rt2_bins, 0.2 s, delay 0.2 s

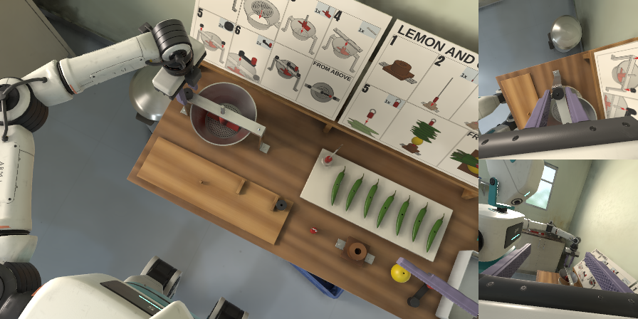R 330 -268 1265, 9 99 -7, 98 -8 16, 128. L 559 248 923, 0 0 -100, 100 -5 0, 35. Base. Camera 283 -59 1915, 19 11 -97, 51 -86 0

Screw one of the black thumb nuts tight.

0 128 128 128 128 128 128 0 128 128 128 128 128 140 185 128 128 128
